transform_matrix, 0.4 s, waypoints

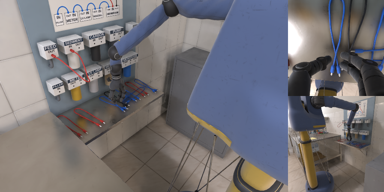R 793 27 820, 0 0 -100, 13 -99 0, 23, tips 0 -23 176, 15 21 178, -15 22 178. Base. Camera -124 678 1644, 58 -58 -57, -69 -73 4
matrix: 0.992 0.126 -0.004 0.793 0.126 -0.992 -0.002 0.027 -0.004 0.001 -1.000 0.820; gripper: 0.023; thumb: 0.000 -0.023 0.176; index: 0.015 0.021 0.178; middle: -0.015 0.022 0.178
base: 0.000 0.000 0.000

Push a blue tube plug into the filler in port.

matrix: 0.985 0.170 0.005 0.796 0.170 -0.985 -0.002 0.027 0.005 0.002 -1.000 0.811; thumb: 0.000 -0.024 0.176; middle: -0.015 0.023 0.178
